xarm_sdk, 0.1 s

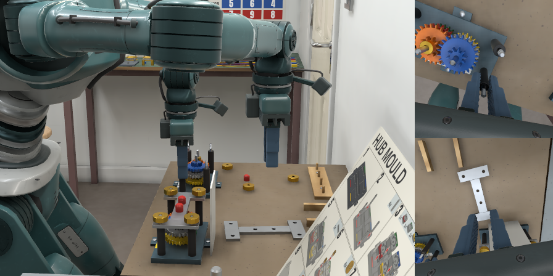R 428 -189 151, 0 0 -100, -5 -100 0, 20. L 277 20 56, 0 0 -100, -3 -100 0, 13. Base. Camera 248 -1188 485, 6 96 -28, 100 -7 -1
right.set_servo_cartesian([428.2, -188.7, 150.7, -179.9, -0.2, -2.7])
right.set_gripper_position(153)
left.set_servo_cartesian([276.6, 19.9, 56.1, 179.9, -0.1, -1.6])
left.set_gripper_position(99)
base.move(0.0, 0.0, 0.0)

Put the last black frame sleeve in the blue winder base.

right.set_servo_cartesian([428.2, -188.7, 150.6, -179.9, -0.1, -2.7])
left.set_servo_cartesian([277.6, 19.9, 55.1, 179.8, -0.1, -1.1])
left.set_gripper_position(215)
base.move(-0.1, 0.1, 0.0)
